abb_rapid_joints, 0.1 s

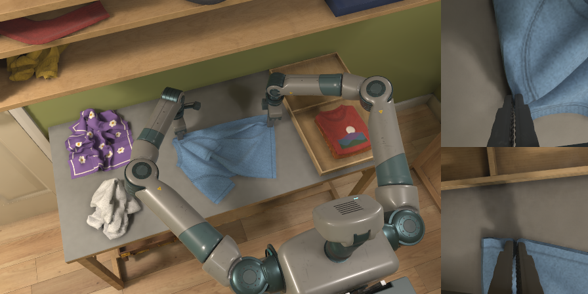R joints 105 19 -115 82 -72 73 -19, 680 -91 815, 0 0 -100, -97 24 0, 6. L joints 98 34 -104 71 100 -83 -54, 733 288 818, -1 0 -100, -100 0 1, 4. Torso joints 553. Base. Camera -106 368 2191, 47 -14 -87, -30 -95 -1
T_ROB_R: MoveAbsJ [105.3,18.5,-114.8,81.8,-72.5,73.2,-18.5], vmax, fine, tool0;
T_ROB_R: g_MoveTo 6.2;
T_ROB_L: MoveAbsJ [98.4,34.3,-104.4,71.2,99.8,-83.4,-54.4], vmax, fine, tool0;
T_ROB_L: g_MoveTo 3.6;
Set_torso [552.6];
Set_base [0.0,0.0,0.0];

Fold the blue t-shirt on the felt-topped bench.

T_ROB_R: MoveAbsJ [106.2,18.4,-113.9,80.0,-71.4,75.2,-21.7], vmax, fine, tool0;
T_ROB_R: g_MoveTo 7.1;
T_ROB_L: MoveAbsJ [98.3,34.5,-104.4,71.4,99.6,-83.1,-54.2], vmax, fine, tool0;
T_ROB_L: g_MoveTo 1.9;
Set_base [0.0,-0.2,0.0];
